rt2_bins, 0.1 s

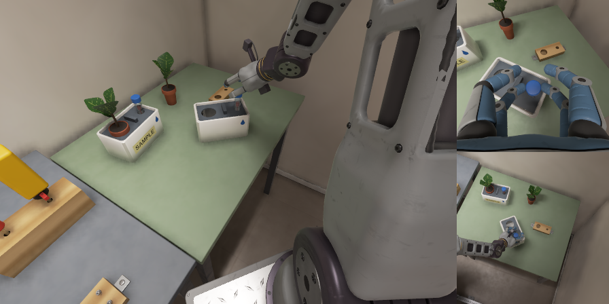R 860 -70 171, 71 23 -67, 32 -95 2, 36, tips 18 -26 147, 18 26 147, -18 21 148, -18 -20 148. Base. Camera 300 163 539, 62 -23 -75, -34 -94 0

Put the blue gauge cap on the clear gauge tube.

0 128 128 127 128 130 128 182 128 128 128 128 128 128 128 128 128 128 128 128 128 128 128
